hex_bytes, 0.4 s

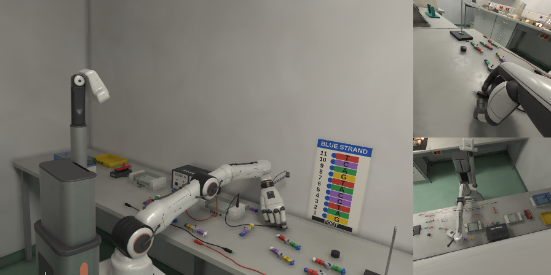R 417 713 1417, 36 93 -2, -8 1 -100, 12, tips 24 43 155, 25 91 157, 9 62 105, -14 57 94, -31 55 84. Base. Camera 720, 1 21 98, 100 -7 0

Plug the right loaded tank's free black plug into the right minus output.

7DA7FB867800800800E84800800800800800800800800800800800800800800800800800800
